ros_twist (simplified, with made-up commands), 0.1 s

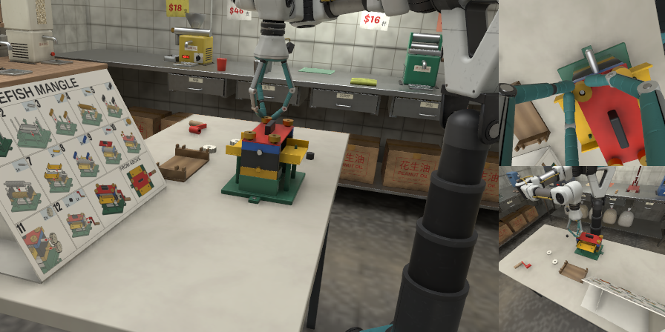R 401 -273 154, -1 0 -100, -5 100 0, 23, tips 0 -18 197, 18 0 197, -11 -13 191. Base. Camera 823 755 413, -33 -88 -34, -94 33 6

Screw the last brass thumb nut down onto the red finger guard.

twist: {linear: {x: 0.000, y: 0.009, z: 0.055}, angular: {x: 0.00, y: 0.00, z: 0.00}}
gripper: {position: 0.041}
thumb: {thumb_x: 0.000, thumb_y: -0.046, thumb_z: 0.001}
index: {index_x: 0.021, index_y: 0.041, index_z: 0.006}
middle: {middle_x: 0.001, middle_y: 0.071, middle_z: 0.017}
cmd_vel: {linear: {x: 0.003, y: 0.002}, angular: {z: 0.00}}
